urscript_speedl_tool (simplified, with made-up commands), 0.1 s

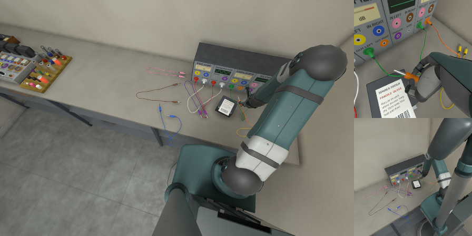R 424 792 462, -42 84 34, 91 40 13, 2, tips 18 34 106, 19 58 107, 7 45 63. Base. Camera 1756, 0 91 41, 100 0 0

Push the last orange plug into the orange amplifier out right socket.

speedl(in_tool([0.199, 0.105, 0.053, 0.08, 0.06, 0.64]), a=5)
rq_move(255)
set_thumb([0.000, 0.000, 0.000])
set_index([0.000, 0.000, 0.000])
set_middle([0.000, 0.000, 0.000])
set_base([0.000, 0.000, 0.00])
